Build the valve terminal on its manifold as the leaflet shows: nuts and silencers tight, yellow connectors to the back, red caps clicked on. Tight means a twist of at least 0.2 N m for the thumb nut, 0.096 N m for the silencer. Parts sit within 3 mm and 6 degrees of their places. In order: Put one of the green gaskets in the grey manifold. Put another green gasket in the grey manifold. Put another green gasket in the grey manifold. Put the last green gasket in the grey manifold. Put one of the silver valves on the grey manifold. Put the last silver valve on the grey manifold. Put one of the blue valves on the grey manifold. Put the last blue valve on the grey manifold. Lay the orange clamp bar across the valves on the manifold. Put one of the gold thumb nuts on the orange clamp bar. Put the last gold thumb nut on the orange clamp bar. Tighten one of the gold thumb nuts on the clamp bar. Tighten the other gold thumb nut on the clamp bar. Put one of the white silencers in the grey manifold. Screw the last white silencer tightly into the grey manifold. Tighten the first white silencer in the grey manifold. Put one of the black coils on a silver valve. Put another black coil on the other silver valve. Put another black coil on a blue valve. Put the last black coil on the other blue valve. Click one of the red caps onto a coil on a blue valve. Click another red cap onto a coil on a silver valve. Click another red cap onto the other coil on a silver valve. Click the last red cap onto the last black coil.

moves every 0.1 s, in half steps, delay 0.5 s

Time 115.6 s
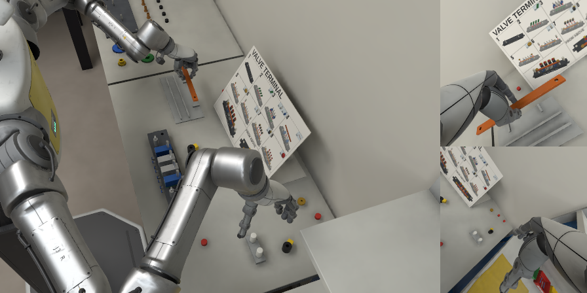C554 R527713356491595470584523549104t509490633i525612635m506613635r489613631e458674287 L475770532500600500405500469004t516464634i518436636m507452568r489454560e374706569

L498498500 B496500500
B483500500
B468500500
B457500500
B455500500
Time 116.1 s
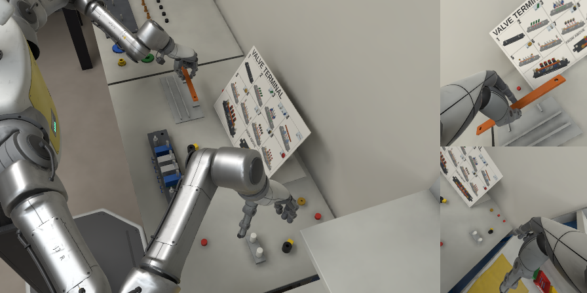C554 R526713356491595470584523549104t509490633i525612635m506613635r489613631e458674287 L475770531500600500405500468004t516464634i518436636m507452568r489454560e375706569

B462500500
B478500500
hold
hold
hold
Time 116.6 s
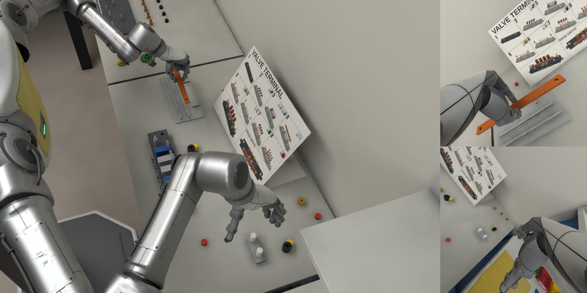C554 R513713352491595470584523549104t509490633i525612635m506613635r489613631e442673282 L462770527500600500405500469004t516464634i518436636m507452568r489454560e359706564

hold
hold
hold
hold
hold
